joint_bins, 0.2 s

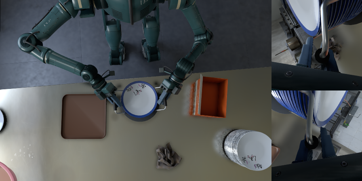R joints 85 55 -90 117 -136 36 -73, 550 -107 960, 71 52 -48, 2 66 75, 16. L joints 36 31 -26 115 46 -65 66, 556 107 958, 70 -54 -47, -1 65 -76, 16. Torso joints 319. Base. Camera 627 -8 2000, -13 0 -99, 9 100 -2

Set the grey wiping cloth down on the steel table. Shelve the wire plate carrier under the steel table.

124 137 133 149 119 138 138 0 118 133 131 150 124 121 139 1 128 128 128 128
